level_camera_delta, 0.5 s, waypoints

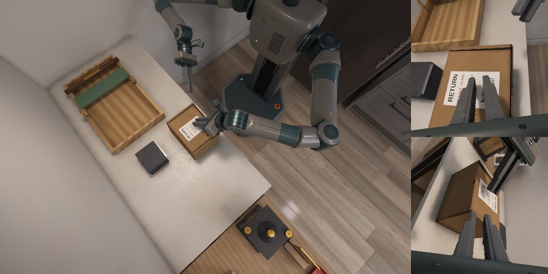R -86 890 531, 10 42 -90, -49 -77 -41, 14. L -47 904 367, -61 74 28, 58 17 80, 14. Base. Camera 1069, -1 95 31, 100 1 0

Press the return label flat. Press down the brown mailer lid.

R490485522500500500576 L555466475500500500575 B500500500
